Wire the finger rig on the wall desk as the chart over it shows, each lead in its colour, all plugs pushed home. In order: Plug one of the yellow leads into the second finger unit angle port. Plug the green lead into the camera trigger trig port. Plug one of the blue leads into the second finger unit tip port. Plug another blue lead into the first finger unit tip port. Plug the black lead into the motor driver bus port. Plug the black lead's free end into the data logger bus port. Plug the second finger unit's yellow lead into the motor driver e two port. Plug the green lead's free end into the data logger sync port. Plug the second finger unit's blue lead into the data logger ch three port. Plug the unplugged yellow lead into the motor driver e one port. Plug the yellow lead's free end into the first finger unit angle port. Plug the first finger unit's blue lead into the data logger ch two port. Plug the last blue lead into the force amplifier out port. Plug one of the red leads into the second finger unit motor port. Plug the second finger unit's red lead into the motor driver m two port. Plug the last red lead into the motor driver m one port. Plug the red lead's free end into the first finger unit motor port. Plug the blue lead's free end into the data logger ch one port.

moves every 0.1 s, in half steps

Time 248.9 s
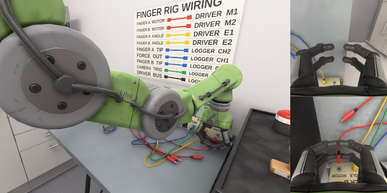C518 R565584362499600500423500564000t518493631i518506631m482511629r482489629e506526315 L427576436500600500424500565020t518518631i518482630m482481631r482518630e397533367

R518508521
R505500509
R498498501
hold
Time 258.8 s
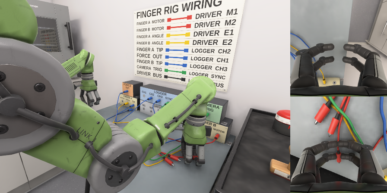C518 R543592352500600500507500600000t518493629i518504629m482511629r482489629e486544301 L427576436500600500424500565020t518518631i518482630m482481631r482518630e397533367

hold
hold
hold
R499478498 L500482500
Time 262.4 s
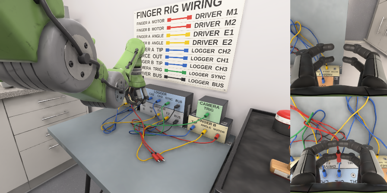C518 R491565411500600500424500565000t519493630i518505631m482510629r482489629e475525339 L429557438500600500424500565020t518518631i518482630m482481631r482518630e399518371

R502540496e501538502 L500540497e501542502
R500552497e501546502 L500552497e501550502
R499552498e501548502 L500552497e500552500
R500548497e501548502 L500548497e501550502
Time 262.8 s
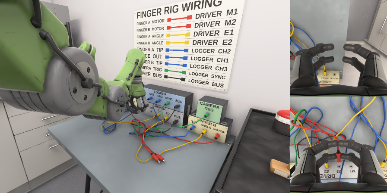C518 R491575411500600500424500565000t519493630i518505631m482510629r482489629e475534338 L429568438500600500424500565020t518518631i518482630m482481631r482518630e399528371

R500544497e501546502 L499544498e501548502
R500542497e501544502 L500542497e500546503
R500534497e501540504 L500532497e500538503
R500518497e501526504 L500516497
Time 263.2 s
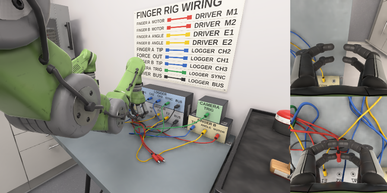C518 R491584411500600500424500565000t519493630i518505631m482510629r482489629e475543338 L429576438500600500424500565020t518518631i518482630m482481631r482518630e399537371

hold
hold
hold
hold
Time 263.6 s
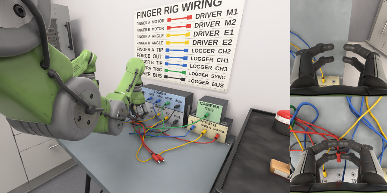C518 R491584411500600500424500565000t519493630i518505631m482510629r482489629e475544339 L428576438500600500424500565020t518518631i518482630m482481631r482518630e399538371

hold
R513502512
R528504526
R538506539
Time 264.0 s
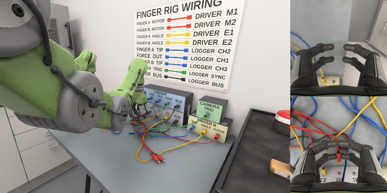C518 R494584414500600500424500565000t519493631i518505631m482510629r482489629e477542341 L428576438500600500424500565020t518518631i518482630m482481631r482518630e399538371

R539508543500500500500
R538506541
R531504534
R518502518
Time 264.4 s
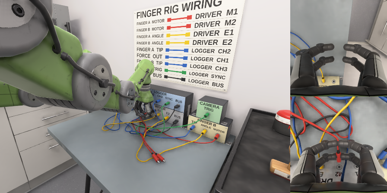C518 R502586423500600499424500565000t519493631i518505631m482510629r482489629e481533349 L429576438500600500424500565020t518518631i518482630m482481631r482518630e399538371

hold
hold
hold
hold
R502500499
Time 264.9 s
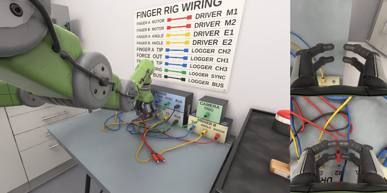C518 R502586423500600500424500565000t519493631i518505631m482510629r482489629e481532349 L428576438500600500424500565020t518518631i518482630m482481631r482518630e399538371

R504500502
R507500505501502502500
R510500505
R511500507
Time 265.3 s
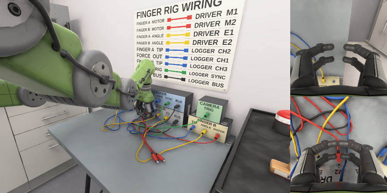C518 R503586424500600501424500565000t519493631i518505631m482510629r482489629e482531350 L428576438500600500424500565020t518518631i518482630m482481631r482518630e399538371

R511502507
R512504508
R511504507
R512502505
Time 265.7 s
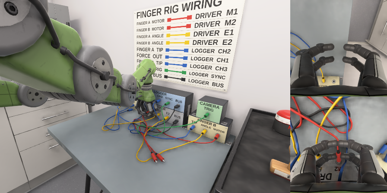C518 R504586426501600502424499565000t519493631i518505631m482510629r482488629e483528351 L428576438500600500424500565020t518518631i518482630m482481631r482518630e399538371

R511498507r500526482
R512496508498500501500
R513496510
R515494511
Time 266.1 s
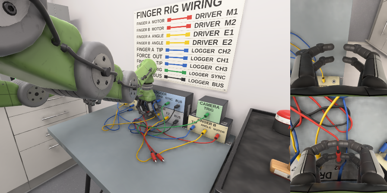C518 R505586427500600501424499566000t519493631i518505631m482510630r482488630e483526352 L428576438500600500424500565020t518518631i518482630m482481631r482518630e399538371

R519492513
R517490514
R516488513r500526481
R518488511502498499500
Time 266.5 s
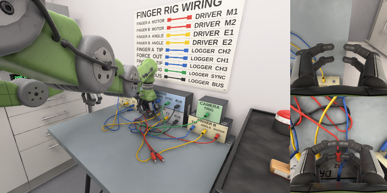C518 R505585428500600501425499566000t519493631i518505631m482510630r482488630e484522354 L428576438500600500424500565020t518518631i518482630m482481631r482518630e399538372

hold
hold
R507488502
R499488493
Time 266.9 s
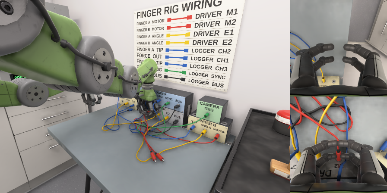C518 R506585428500600501424500565000t519493631i518505631m482510630r482488630e484524353 L428576438500600500424500565020t518518631i518482630m482481631r482518630e399538372

R498490491t499512491i500482485m500482487r500519487
Rt499499497i500498495m500495496r500505496
Rt500490500i500511500m500506500r500495500
Rt500488501i500513499m500508500r500493500
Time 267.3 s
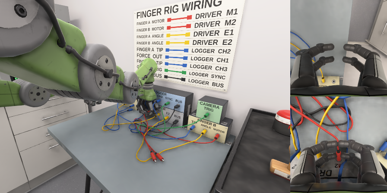C518 R505585428501600501424500565001t518490629i518507629m482512630r482488630e483526352 L429576439500600500424500565020t518518631i518482630m482481631r482518630e399538371

Rt500489502i500514501m500508500r500492501
Rt500496501i500507501m500507501r500496501
Ri500502500m500505500
Rt500501500i500499500m500503500
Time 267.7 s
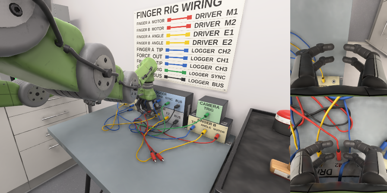C518 R505584427501600501424500565022t518481631i518519631m482520631r482481631e483526352 L429576438500600500424500565020t518518631i518482630m482481631r482518630e399538371

Rt500501500
hold
Rm500499500
hold
R499496496m500498501
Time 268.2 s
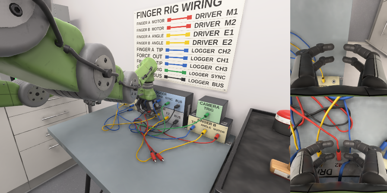C518 R505584427501600501424500565020t518482631i518518630m482520630r482482631e483526352 L429576438500600500424500565020t518518631i518482630m482481631r482518630e399538371

R492490488498502501500
R483482477m500498501
R476482468498500501500
R472486464
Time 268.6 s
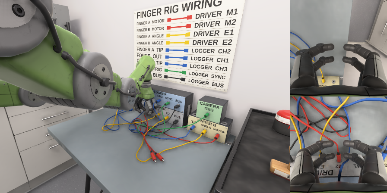C518 R502581423500600501424499565020t518482631i518518630m482518631r482482631e482531350 L428576439500600500424500565020t518518631i518482630m482481631r482518630e399538371

R470492462m500500499
R469496461497500500500m500500499
R469498461
R469498463
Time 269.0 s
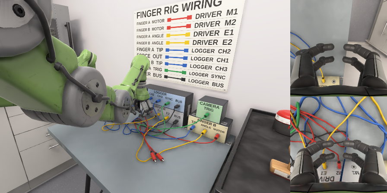C518 R496581416500600500424500565020t518482631i518518630m482518630r482482631e478538344 L429576438500600500424500565020t518518631i518482630m482481631r482518630e399538371

R472496464
R476496468
R485498479
hold
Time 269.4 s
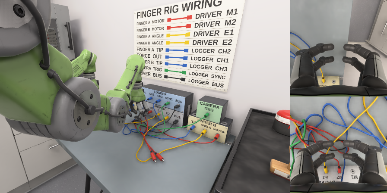C518 R491580411500600500424500565020t518482631i518518630m482518630r482482631e475542340 L428576438500600500424500565020t518518631i518482630m482481631r482518630e399538371

hold
hold
Rt500494500i500506500m500506500r500494500
Rt500488501i500511500m500511500r500489500
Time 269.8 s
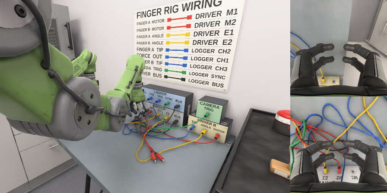C518 R491581411500600499424500565022t518481631i518519630m482519630r482481631e475542340 L429576438500600500424500565020t518518631i518482630m482481631r482518630e399538371

Rt500485503i500516504m500516504r500484504
Rt500488505i500514506m500513506r500487505
Ri500509505m500509505
Rt500497502
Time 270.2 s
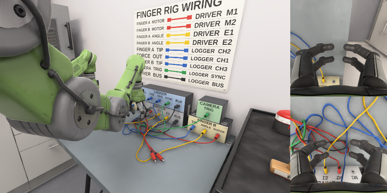C518 R491581411500600499424500565055t518464636i518536636m482536636r482465636e475542340 L429576438500600500424500565020t518518631i518482630m482481631r482518630e399538371

hold
Rr500499500
hold
hold
hold
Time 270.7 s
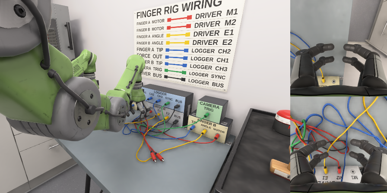C518 R491581411500600499424500565056t518464636i518536636m482536636r482464636e475542340 L429576438500600500424500565020t518518631i518482630m482481631r482518630e399538371

R499480496
R498460494
R496440493
R495434491
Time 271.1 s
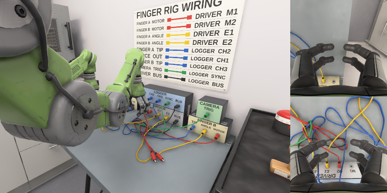C518 R491572411500600500424500565056t518464636i518536636m482536636r482464636e475539340 L429576438500600500424500565020t518518631i518482630m482481631r482518630e399538371

R495428491
R495428491
R495436491
R496448493
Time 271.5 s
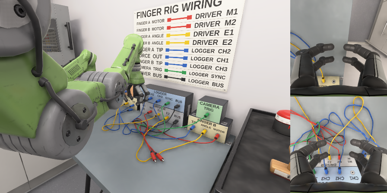C518 R490559409500600500424500565056t518464636i518536636m482536636r482464636e475525339 L428576438500600500424500565020t518518631i518482630m482481631r482518630e399538371

R499468496
R500486497
hold
hold
R500494497 L500494497
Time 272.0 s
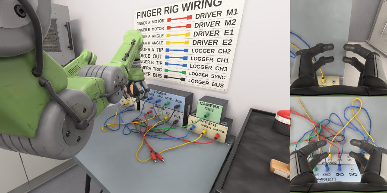C518 R490556409500600499424500565056t518464636i518536636m482536636r482464636e475521339 L429576438500600500424500565020t518518631i518482630m482481631r482518630e399538371

R500482497e502486499 L500482497e501484502
R500464497503500500500e502468499 L500464497e501468502
R499448496e502454499 L500448497e501454502
R500442494e501446502 L499442496e500448503
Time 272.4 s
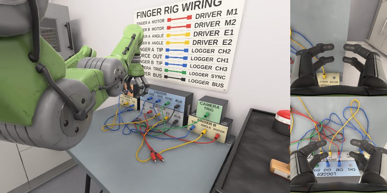C518 R490550409500600501424500565056t518464636i518536636m482536636r482464636e475515338 L429570438500600500424500565020t518518631i518482630m482481631r482518630e399532371

R500446494e501446504 L499444496e500448503
R500452497e501452504 L500450497e500452503
R500456497e501456504 L502454499e500454503
R500462497e500462503 L502462499e501460502
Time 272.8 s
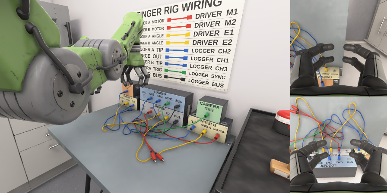C518 R490540409500600500424500565056t518464636i518536636m482536636r482464636e475505338 L429559438500600500424500565020t518518631i518482630m482481631r482518630e399522371

R502476496e501474502 L500476497e500474500
Re501490502 Le500490500
hold
R500498497
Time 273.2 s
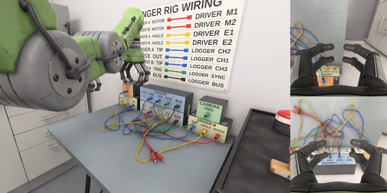C518 R490537409500600500424500565056t518464636i518536636m482536636r482464636e475502338 L429557438500600500424500565020t518518631i518482630m482481631r482518630e399518371

hold
Ri500500499m500500499r500501499
R504504486500506500500t500506495i500494495m500494495r500506495
R510516468500516500500t500512495i500488495m500488495r500512495
R519532442500530500500i500488496m500488496r500511496
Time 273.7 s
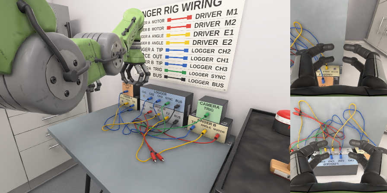C518 R491538407500600500428500569045t518470632i518531632m482531633r482470632e475504336 L429557438500600500424500565020t518518631i518482630m482481631r482518630e399518371

R526544420500542500500i500491498m500491498r500509498
R533554406498552501500i500494499m500494499e504542421
R535558402498556501500t500502500i500494500m500494500r500505500e500536416
R536560401497556500500t500504500i500498500m500498500r500502500e497534416
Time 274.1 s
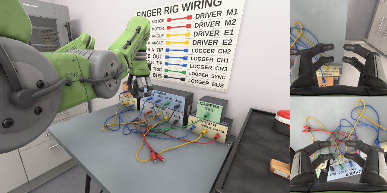C518 R497549389500600501455499589029t518476631i518521631m482521631r482478630e475513320 L429557438500600500424500565020t518518631i518482630m482481631r482518630e399518371

R538562402497556500500t500507498i500494497m500494497r500506498e492532417 Le501502502
R539560404499556498500t500501500i500498500m500498500r500502500e492530420
R539560404499556498500t500500499i500497499m500497499r500502499e488534424 L499498498
R539560404498556501500t500505497i500489496m500489496r500510496
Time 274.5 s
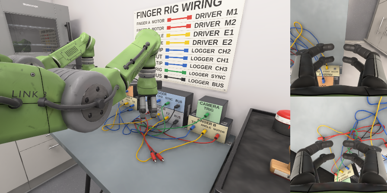C518 R505561370500600501493499600021t518480630i518517630m482517630r482482630e473520303 L429557438500600500424500565020t518518631i518482630m482481631r482518630e399518371

R539560404498556501500t500502500i500501501m500501501r500500501
R532562420499546498500t500503499i500496499m500496499r500504499
R523566444499532498500t500498502i500506503m500506503r500495503
R511564470499516498500
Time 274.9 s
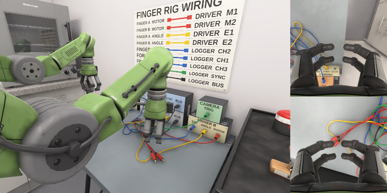C518 R511572355500600500523500597014t518483629i518514629m482514629r482486629e470529291 L429557438500600500424500565020t518518631i518482630m482481631r482518630e399518371

R505558488499506498500
R500540497
R499518498500500500500m500501500
hold
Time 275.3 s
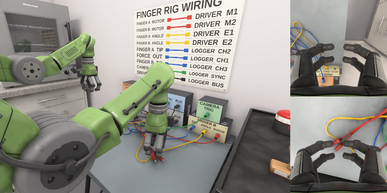C518 R512583353500600500528500596020t518482630i518518631m482518631r482482631e469533290 L429557438500600500424500565020t518518631i518482630m482481631r482518630e399518371

hold
hold
hold
hold
R498498501
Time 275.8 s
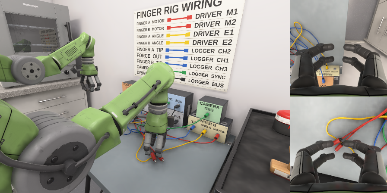C518 R512583353500600500528500596020t518482630i518518631m482518631r482482631e469533290 L429557438500600500424500565020t518518631i518482630m482481631r482518630e399518371

hold
hold
R500500497500500503500
R499506496505500515500
